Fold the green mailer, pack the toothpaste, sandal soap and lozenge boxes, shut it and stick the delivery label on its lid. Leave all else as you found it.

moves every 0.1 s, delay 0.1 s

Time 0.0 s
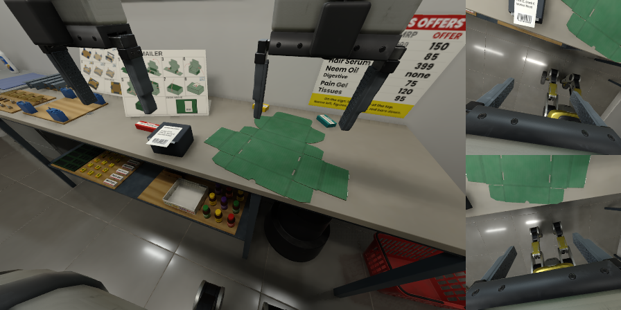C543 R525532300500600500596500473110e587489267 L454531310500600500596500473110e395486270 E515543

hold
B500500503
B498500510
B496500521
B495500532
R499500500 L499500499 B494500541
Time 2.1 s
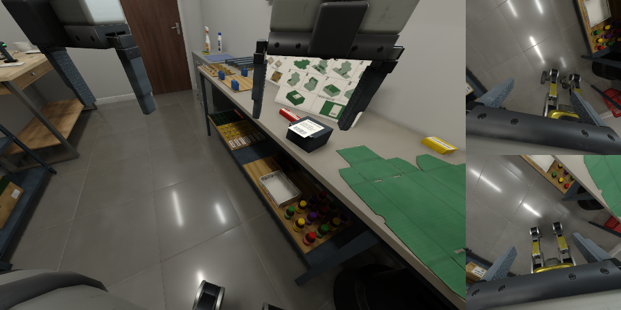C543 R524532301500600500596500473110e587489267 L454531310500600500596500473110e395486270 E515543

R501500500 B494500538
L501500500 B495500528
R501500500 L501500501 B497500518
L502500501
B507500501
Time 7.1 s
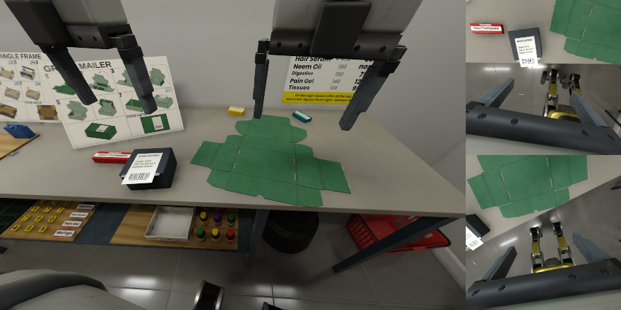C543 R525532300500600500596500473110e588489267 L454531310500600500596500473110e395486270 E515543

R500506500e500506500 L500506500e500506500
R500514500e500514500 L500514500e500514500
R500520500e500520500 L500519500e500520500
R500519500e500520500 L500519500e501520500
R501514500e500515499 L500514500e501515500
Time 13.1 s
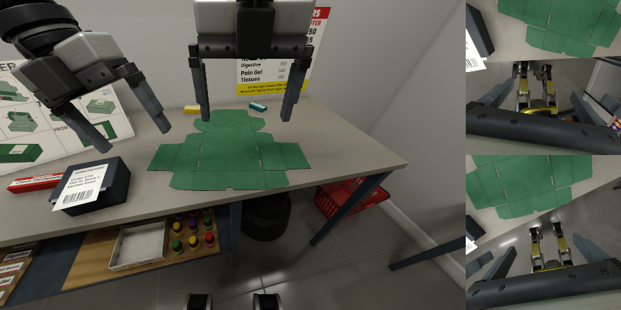C542 R505532304500600500600500499110e575489288 L461541302528596493596472501110e386513273 E500542

L504500501503500510500e512478504
L502500501503500509500e511478501
L501499501502499509500
L500499501502499508500e510482500
L500499501502499506500
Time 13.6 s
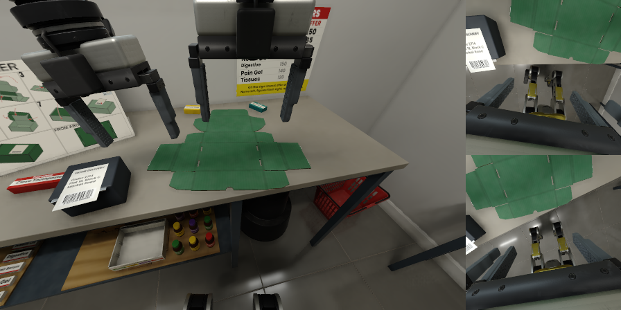C542 R505532304500600500600500499110e575489288 L462541302513599497599487500110e391504275 E500542

L499499501502499505500e506488498
L499500501502499504500
hold
L500500500500500501500
hold
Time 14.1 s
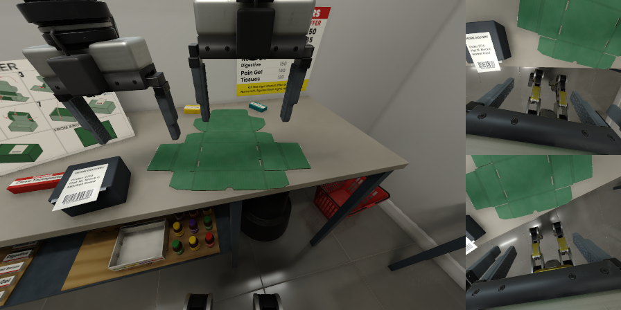C542 R505532304500600500600500499110e575489288 L462540303506600500600494502110e394499274 E500542

hold
R517507516500500501500 L491505525e500504504
R533514532 L481511550e502509510
R542518541500500501500 L477515562500500500500e505512514
R541517540500499501500 L477515561e509512517
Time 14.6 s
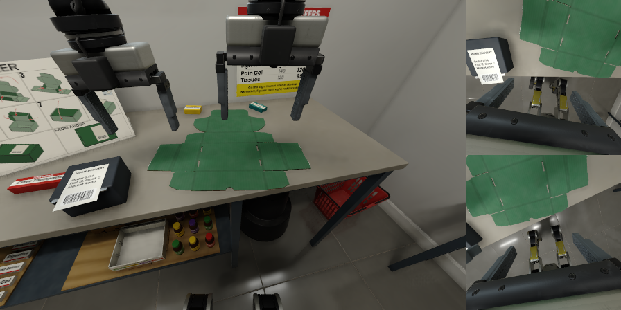C542 R517537315499600500600501499110e583495289 L456544319506600499600494502110e395502278 E500542

R540517539500499501500 L477518558e511512518
R540517540500499501500 L478523556e512512518
R540517539500500501500 L482533546
R540518538500500502500 L486542534
R538523537 L491549521
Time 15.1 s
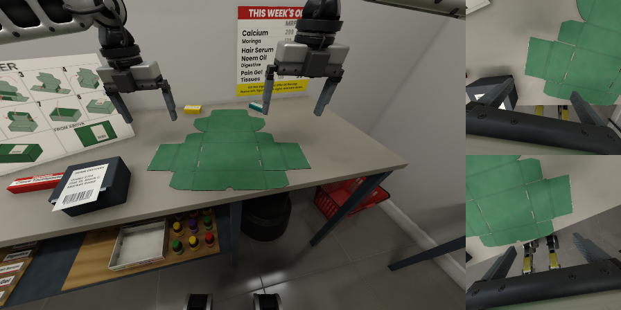C542 R538546336496600499600504501110e593505289 L446559345505600499600495501110e401510287 E500542

R534528534501500501500 L495549511
R525536526 L498532504
R517542518 L499512501
R510546511
R505544507e503516503
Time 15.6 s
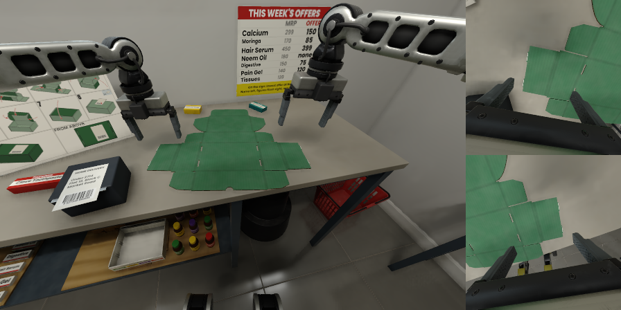C542 R551566348495600500600505501110e597516291 L444573348505600500600495501110e400516289 E500542

R502528503
R500510501
hold
hold
R499516500 L501517500
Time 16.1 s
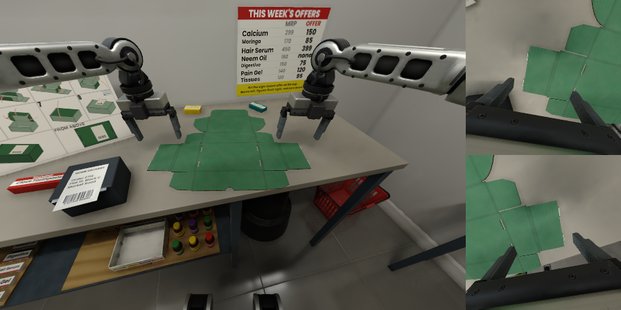C542 R551573349495600500600505501110e597518291 L444573348505600500600495501110e400516289 E500542

R498532500500499500500 L502533500
R498539501 L501540500
R497535501 L501536500e502511504
R497525500 L502526500
R496515500 L504515500
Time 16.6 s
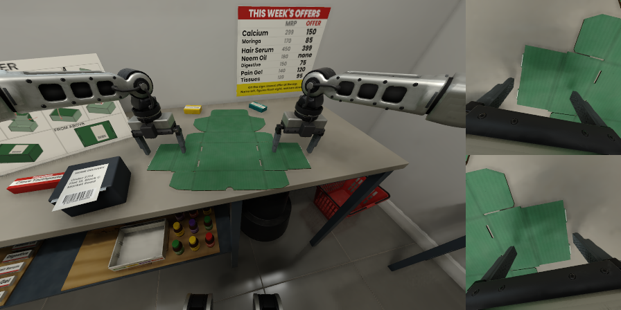C542 R550590349495600500600505502110e597526293 L445590348505600500600495501110e401522291 E500542

R494506500 L506506500
R493501500 L508501500
R494495500 L506495500
R494489499 L506489500500501500500
R493486499 L507485500
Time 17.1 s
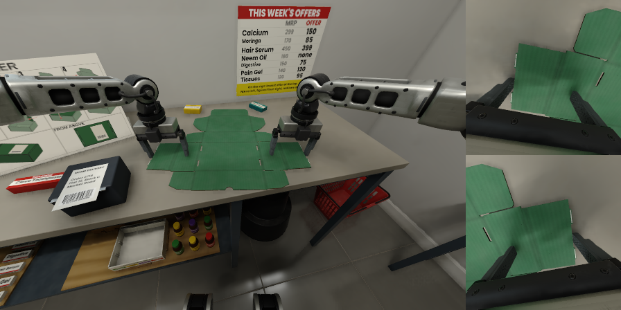C542 R548589349496600500600504501110e596526294 L447590348504600500600496502110e402522292 E500542

R491484500 L509484500
R492484500e495491502 L508485500
R490485498e495488501 L510485499
R493490492e500493499 L508489493
R496495485e507496495 L505495485
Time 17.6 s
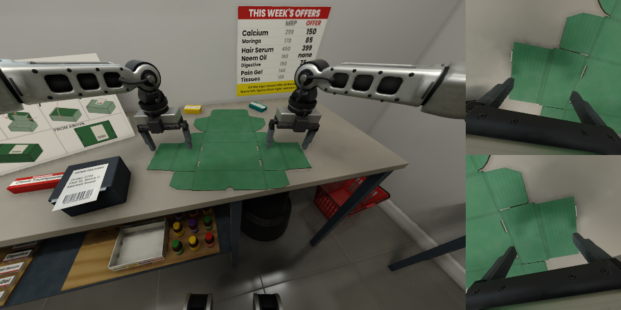C542 R544582348495600500600505502110e594521294 L452582347505600500600495501110e403518292 E500542

R499498480 L502499480
R499499479 L502499479
R494496484 L506496484
R488492490 L512492491
R482489495 L518489496
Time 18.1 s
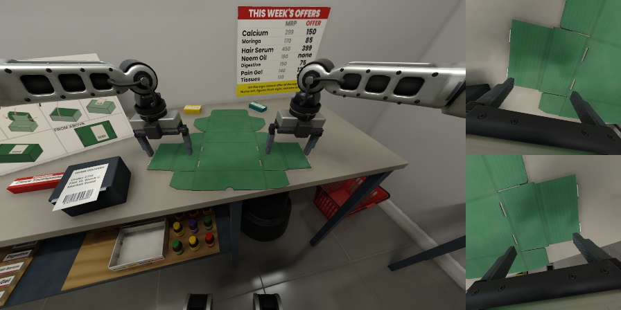C542 R541580339495600500600505502110e598520292 L455580338505600500600495501110e400517289 E500542

R482490498 L518489498
R500494500 L500494500
R519498502 L481498501
R523498509 L477498508
R515497518 L484497517
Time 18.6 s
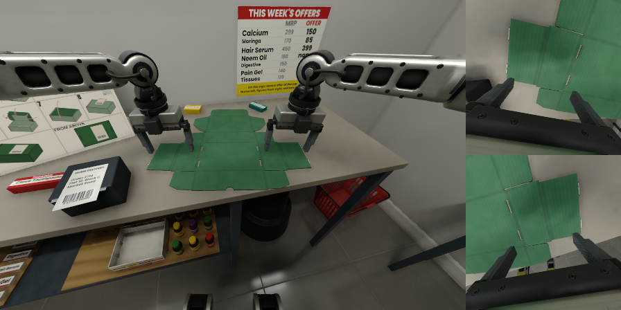C542 R543577340495600500600505502110e598519291 L453577339505600500600495501110e399516289 E500542

R503497533 L496498533
R493499544 L506499544e532500522
R484504546 L515503546
R477509540 L522509541501500500500
R468516527 L530516529
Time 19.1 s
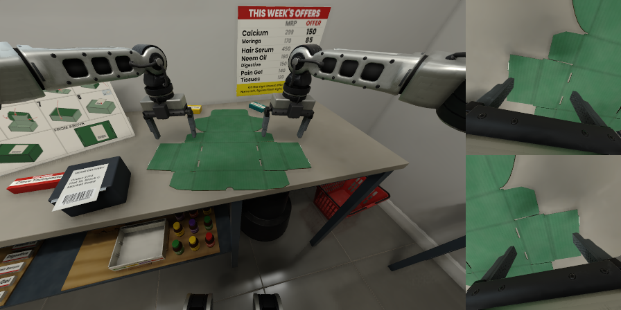C542 R538578360495600499600505502110e581522301 L457578359505600499600495501110e415519299 E500542

R465520515 L534520517
R476515506 L524514507
R491505502 L510506502
hold
L500500500
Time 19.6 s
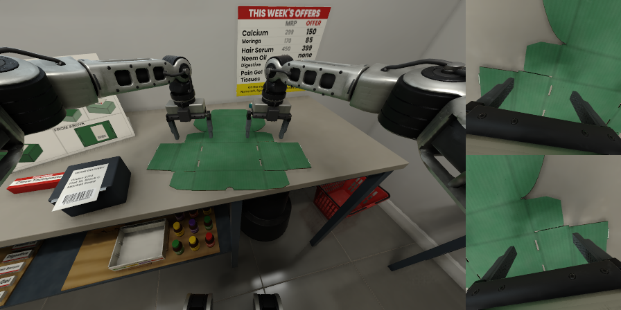C542 R529583364495600500600505502110e570526304 L466583364505600500600495501110e425522303 E500542

R503500499 L497500498
R516501490 L484501489
R531502479e542493487 L469502478
R539503473 L462502473
R538504473 L463503472
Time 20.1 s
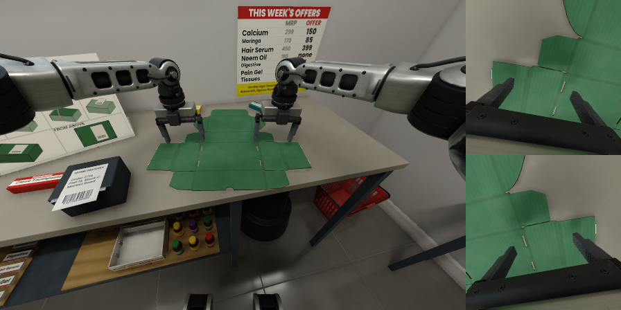C542 R539584357495600500600505502110e585523299 L456584356505600501600495501110e411521297 E500542

R533508478 L468508476
R525512483 L475512481
R514515490 L486515490e488502492
R505514496 L496514497
R500512500 L501511500
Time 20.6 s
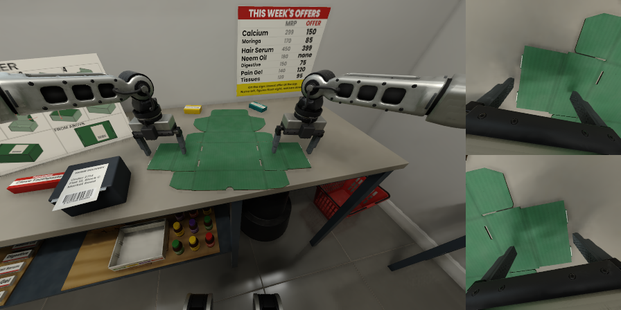C542 R550590350495600500600505502110e597526293 L445590348505600501600495501110e400522291 E500542

R499508501 L500509500
R500504500
hold
L500502500
R500502500
hold
R499501501 L502501502
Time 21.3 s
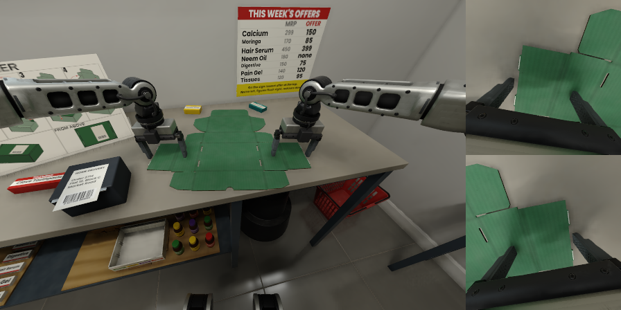C542 R550592350495600500600505502110e597526293 L445592348504600500600496501110e401523291 E500542

R497501502 L504500503
R494500502 L508500503
R491500501500500501500 L509499502
R492495501 L506495500
R493490500 L505490500
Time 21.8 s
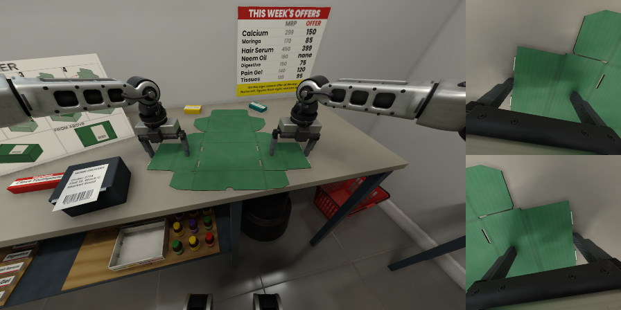C542 R549592350496600500600504501110e595526294 L447592349504600500600496501110e402523292 E500542

R493485500 L507486500
R492484499 L509484500
R488484500 L513484500
R485485498 L515485499
R486489492 L514490492
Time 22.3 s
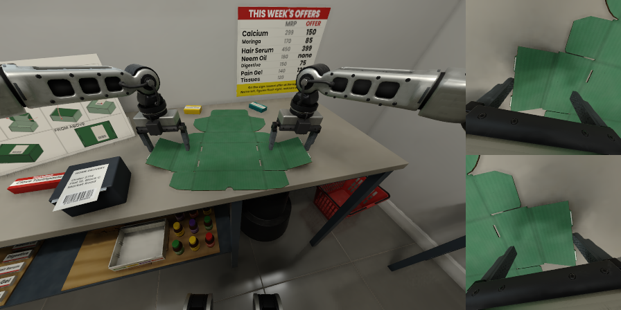C542 R546584350497600500600503501110e594523295 L449584349503600500600497502110e404520293 E500542

R488496484 L512496484
R491501479 L509500478
R493501478 L507501478
R491496482 L509496483
R485491489 L514492489
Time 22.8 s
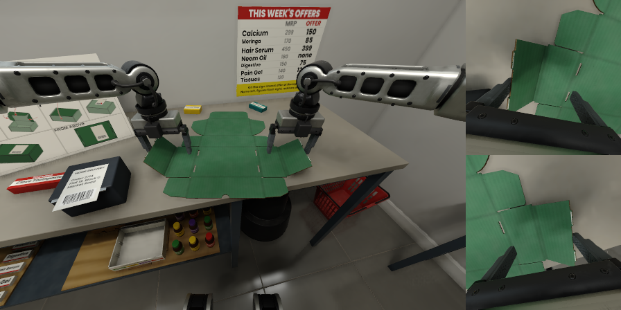C542 R543582341496600500600504501110e598521292 L453582340504600501600496501110e400518289 E500542

R480489495e491491504 L519490495
R480489498 L518490499
R497493499 L501494500e501494499
R516497501 L482498501
R522498508 L478498508
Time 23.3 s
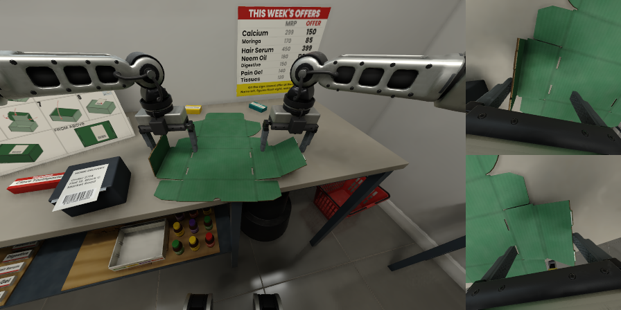C542 R540578340495600500600505501110e597519292 L455578339505600500600495501110e400516289 E500542

R515496518 L485496517
R504497533 L496497532
R493499544 L506500544
R484504546 L515504547
R477509540 L522509541
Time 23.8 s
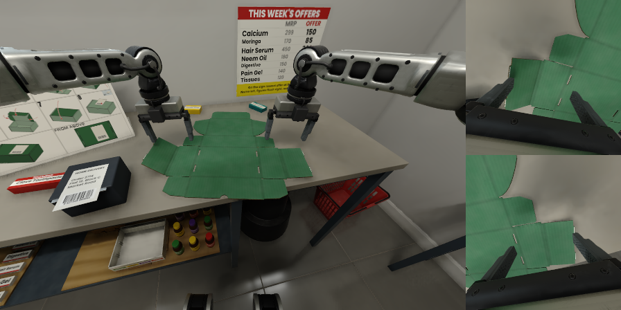C542 R541577357495600499600505501110e586521298 L454577356505600500600495501110e411518297 E500542

R469516527 L530515528
R465520516 L534520516
R476514507 L524514507
R491505502 L509505503
hold
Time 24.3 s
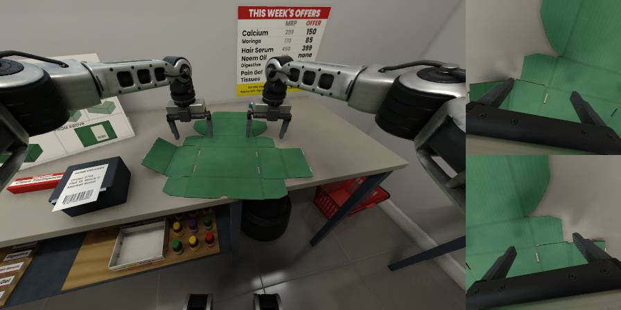C542 R529584365495600499600505501110e569526304 L466584365505600500600495501110e426523303 E500542

hold
R486510505501503497500 L500510509500502500500
R475520509501505495500 L499519517500504500500
R479526507500504496500 L500521514
R493522503 L501515506500502500500
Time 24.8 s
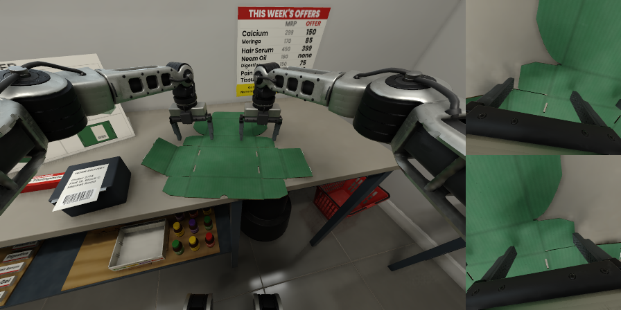C542 R522591368500600500600500496110e559530305 L466590369505600500600495497110e432528305 E500542

R500513500 L506508501
L508503501
L506497501
L505490501
L507485501
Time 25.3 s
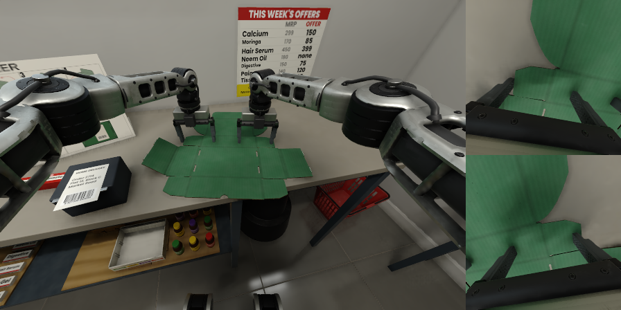C542 R522592368500600501600500496110e558531306 L468590370504600500600496497110e434529306 E500542

L509484501500500499487
L513482500
L519482499500501497472
L525484499501501494500
L529490499502501491487
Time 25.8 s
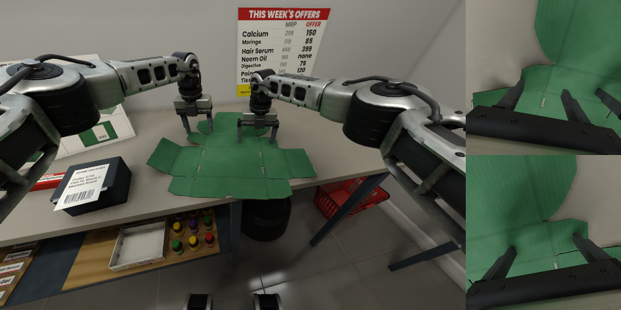C542 R522592368500600501600500496110e558531306 L474581370507600501600493496072e437525306 E500542

L520493501503499487500
R499508500 L516499500503499484488e478502496
L514505500503499482500e475506496
L514509500503499482493
L512514501503498485500
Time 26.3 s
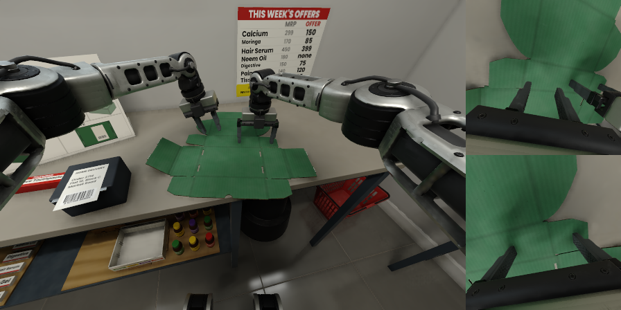C542 R522592369500600501600500496110e558531306 L484581369534594507594466497040e427527304 E500542

L510517501502499489500
L508519501501500494500
L506515501500500498505
L500496500499500502500
L494476501499500506514
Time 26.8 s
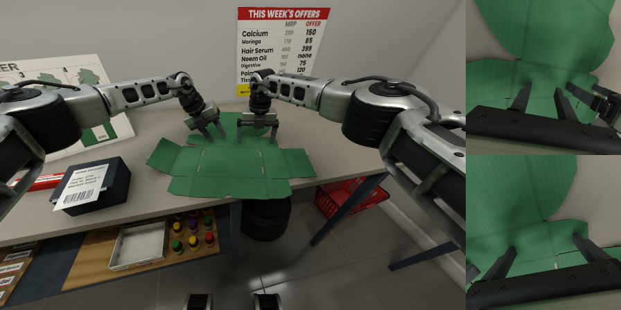C542 R522592368500600501600500496110e558531306 L487587369543590508590457497045e425532304 E500542

L489470501498501512500
R499506499 L485476498497501517494
R503493496 L480476488500500518500
R510479491500499502500 L476476477502500517534
R520474482 L484484464498500515500
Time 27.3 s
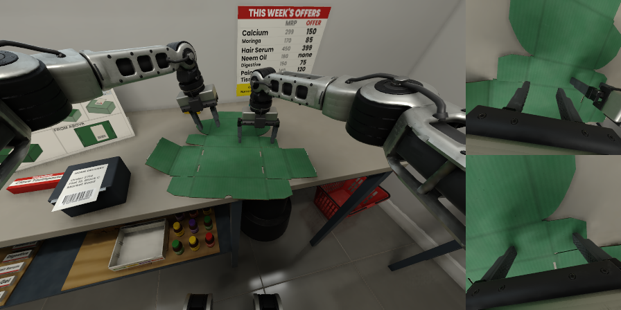C542 R524588366499600501600501496110e563528305 L478572364517598508599483497052e425518302 E500542

R529482472500500502500e554482488 L497498458493501514540
R534492467499500502500e557485482 L506517467493501511527
R536497464499500502500 L508530479496500507518
R536499462499500502500 L507542490498500503500e506513505
R534501464499500502500 L505547496
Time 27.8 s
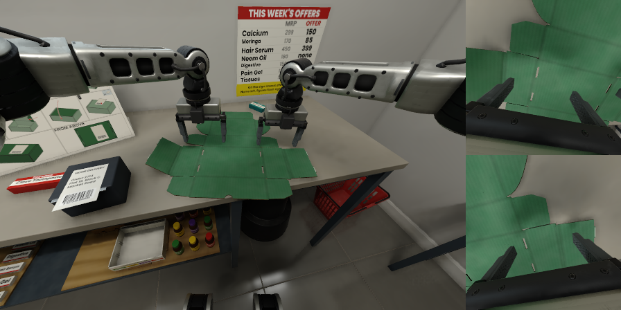C542 R541583349496600501600504497110e592521296 L479582350500600501600500497110e425517302 E500542

R525510473 L503541499
R515518484 L501530500
R507514493 L500515500500500500500
R502506498 L499511500
hold
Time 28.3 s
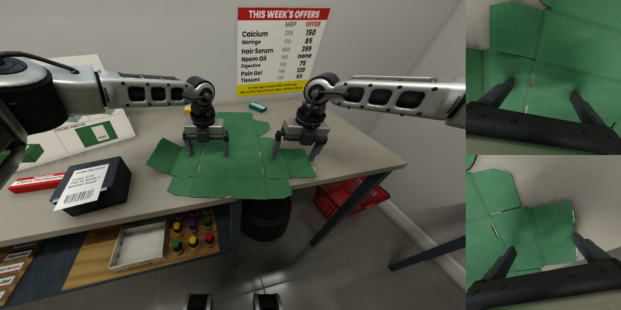C542 R548588341495600501600505497110e601524290 L480592350500600501600500497110e426523304 E500542

hold
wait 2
R500501503
hold
R500501502
hold
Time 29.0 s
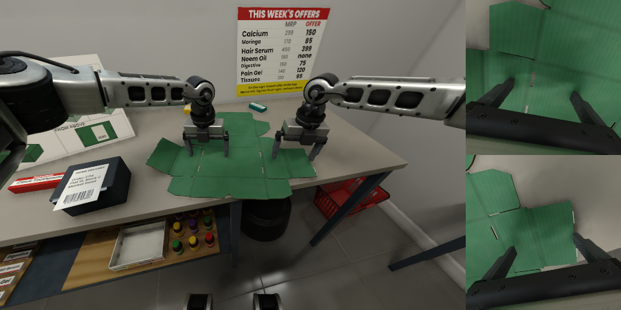C542 R549588342495600500600505497110e601524290 L480592350500600501600500497110e426522304 E500542

hold
R506500500500500504500
R511500500500501507500
R509504500500501506500
R501509501500500504500
R494508501
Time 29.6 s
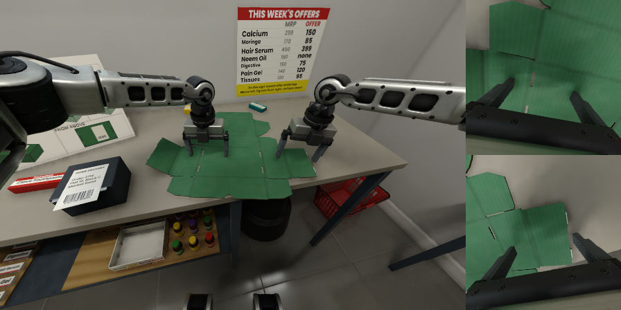C542 R552589342487599501599513496110e605526287 L480592350500600501600500497110e426522304 E500542

R491503501500500501500
R492496502500500501500
R495490501500500503500
R493485502500500506500
R492482502500499509500
